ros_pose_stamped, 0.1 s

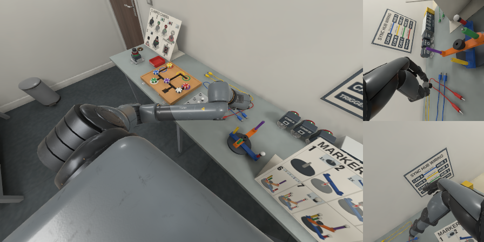R 494 -276 500, 59 67 -45, 70 -70 -12, 96, tips 17 -13 122, 29 106 123, 6 107 125, -18 107 121. L 575 61 165, 53 15 -84, -46 88 -13, 5, tips 16 -29 123, 24 -58 125, 6 -44 63, -13 -42 56. Base. Head 37 57. Camera 105 42 632, 43 33 -84, 61 -79 0
right_pose: {position: {x: 0.4940, y: -0.2758, z: 0.5004}, orientation: {x: -0.800, y: -0.295, z: -0.462, w: 0.246}}
right_gripper: {position: 0.0960}
right_thumb: {thumb_x: 0.0168, thumb_y: -0.0127, thumb_z: 0.1219}
right_index: {index_x: 0.0291, index_y: 0.1060, index_z: 0.1235}
right_middle: {middle_x: 0.0056, middle_y: 0.1070, middle_z: 0.1246}
right_ring: {ring_x: -0.0180, ring_y: 0.1068, ring_z: 0.1211}
left_pose: {position: {x: 0.5749, y: 0.0607, z: 0.1648}, orientation: {x: -0.246, y: 0.926, z: 0.006, w: 0.286}}
left_gripper: {position: 0.0054}
left_thumb: {thumb_x: 0.0158, thumb_y: -0.0289, thumb_z: 0.1231}
left_index: {index_x: 0.0244, index_y: -0.0577, index_z: 0.1250}
left_middle: {middle_x: 0.0056, middle_y: -0.0439, middle_z: 0.0634}
left_ring: {ring_x: -0.0135, ring_y: -0.0422, ring_z: 0.0565}
base: {forward: 0.0000, left: 0.0000, turn_left: 0.000}
head: {pan: 0.654, tilt: 1.002}

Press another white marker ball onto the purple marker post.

right_pose: {position: {x: 0.4941, y: -0.2759, z: 0.5003}, orientation: {x: -0.799, y: -0.295, z: -0.462, w: 0.246}}
left_pose: {position: {x: 0.5775, y: 0.0097, z: 0.1843}, orientation: {x: -0.219, y: 0.934, z: -0.007, w: 0.283}}
left_gripper: {position: 0.0000}
left_thumb: {thumb_x: 0.0193, thumb_y: -0.0400, thumb_z: 0.1201}
left_index: {index_x: 0.0235, index_y: -0.0463, index_z: 0.1207}
left_middle: {middle_x: 0.0056, middle_y: -0.0439, middle_z: 0.0633}
left_ring: {ring_x: -0.0134, ring_y: -0.0422, ring_z: 0.0564}
